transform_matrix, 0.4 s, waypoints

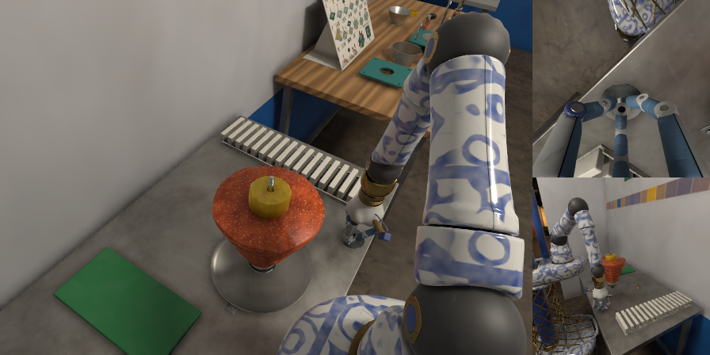R 219 -367 21, 1 1 -100, 95 30 1, 16, tips 0 -15 145, 15 8 146, -15 8 146. Base. Camera 182 244 767, 33 -63 -71, -85 -52 7
matrix: -0.305 0.952 0.006 0.219 0.952 0.305 0.007 -0.367 0.005 0.007 -1.000 0.021; gripper: 0.016; thumb: 0.000 -0.015 0.145; index: 0.015 0.008 0.146; middle: -0.015 0.008 0.146
base: 0.000 0.000 0.000

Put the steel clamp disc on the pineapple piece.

matrix: -0.405 0.914 0.004 0.255 0.914 0.405 0.004 -0.342 0.002 0.006 -1.000 0.165; gripper: 0.002; thumb: 0.000 0.004 0.135; index: -0.010 -0.004 0.130; middle: 0.010 -0.006 0.129
